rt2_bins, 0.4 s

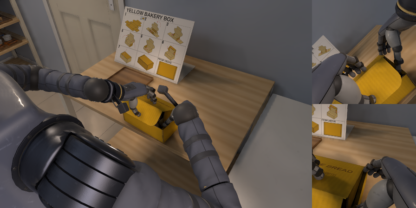R 528 -87 867, 5 54 -84, 99 -12 -2, 84, tips 17 -3 125, 20 97 125, 4 96 125, -12 97 122, -28 97 106. L 474 4 915, 28 -7 -96, -92 28 -29, 58, tips 15 -14 125, 21 -85 126, 4 -87 125, -13 -86 122, -27 -87 109. Base. Camera -24 -417 1500, 60 45 -66, 56 -83 -5

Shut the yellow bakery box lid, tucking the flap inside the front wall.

0 128 128 128 128 128 128 38 127 128 127 129 128 128 128 128 128 128 128 128 128 128 128 144 127 123 127 120 128 168 128 127 127 128 133 127 128 134 128 128 137 128 128 137 128 128 128 128
